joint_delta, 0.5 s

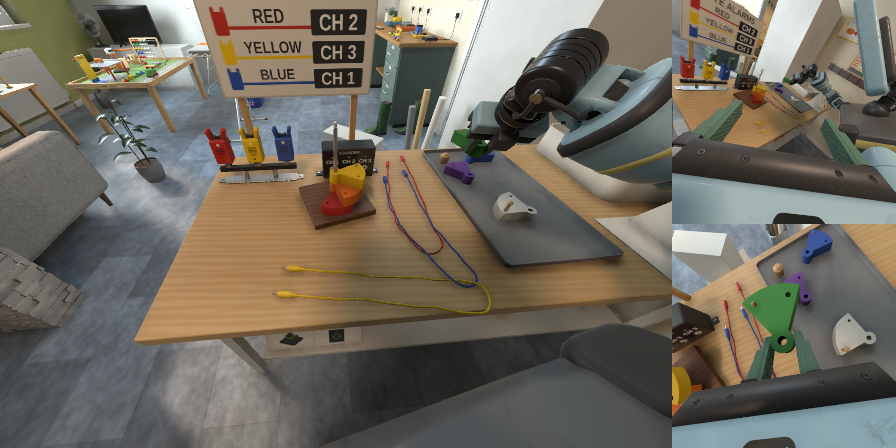R joints 111 67 -59 106 -122 93 58, 590 -451 176, 53 -27 -80, -45 -89 0, 29. L joints 30 53 59 134 -46 74 -4, 318 323 329, 46 -88 -7, -85 -46 23, 110. Torso joints 318. Base. Head -15 46. Camera 220 -21 419, 67 -18 -72, -26 -97 0

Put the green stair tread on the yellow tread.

R666241354360478653737471 L501500501500501500501500 T499 B500500500 E499500
